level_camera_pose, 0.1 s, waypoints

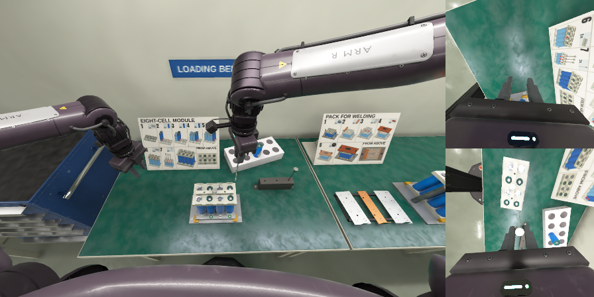R 55 395 310, 0 100 0, -27 0 96, 19. L -334 513 330, 0 100 0, 32 0 95, 31. Base. Camera 739, 0 75 66, 100 0 0
R514599328500600500473500596019 L416628332500600500532500595031 B500500500

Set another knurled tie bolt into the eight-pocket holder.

R508598326500600500452500588000 L417628332500600500532500595031
